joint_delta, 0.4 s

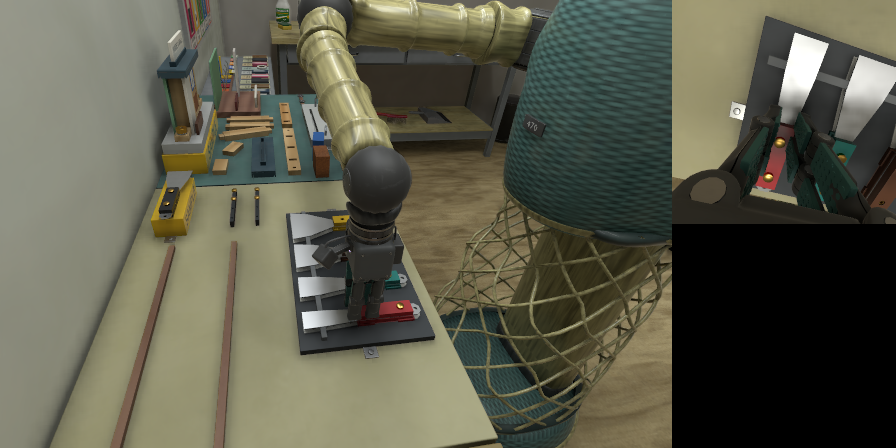R joints 96 6 75 98 94 75 -85, 618 228 51, 0 0 -100, -7 -100 0, 18. Torso joints 661. Base. Camera 778 635 523, -21 -78 -59, -97 23 4

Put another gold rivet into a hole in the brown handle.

R509523503512507504488505 B500500500
